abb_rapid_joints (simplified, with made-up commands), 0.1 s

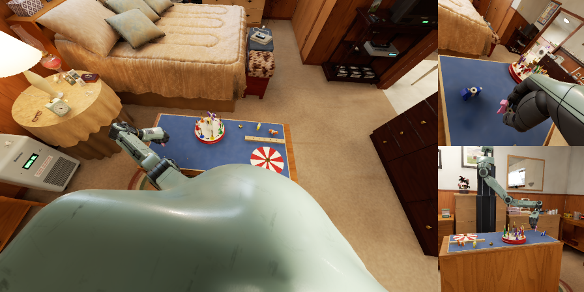R joints -72 39 51 -38 -104 106, 377 526 844, 5 -4 -100, 77 -63 6, 11, tips 19 41 149, 30 73 150, 8 69 150, -14 51 68. Torso joints 671. Base. Head 21 62. Camera 69 24 1636, 45 17 -88, 37 -93 0
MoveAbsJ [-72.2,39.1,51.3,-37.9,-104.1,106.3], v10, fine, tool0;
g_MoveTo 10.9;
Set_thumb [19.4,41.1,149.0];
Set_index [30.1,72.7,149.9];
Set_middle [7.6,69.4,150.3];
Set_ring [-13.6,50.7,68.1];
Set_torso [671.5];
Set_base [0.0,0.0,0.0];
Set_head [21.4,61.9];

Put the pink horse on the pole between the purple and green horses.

MoveAbsJ [-70.1,39.1,58.2,-39.5,-108.2,99.9], v300, fine, tool0;
g_MoveTo 0.0;
Set_thumb [20.3,51.2,146.3];
Set_index [29.7,68.1,148.9];
Set_middle [7.7,64.4,148.1];
Set_ring [-13.6,50.8,67.9];
Set_base [0.2,0.0,0.0];
Set_head [21.3,61.9];
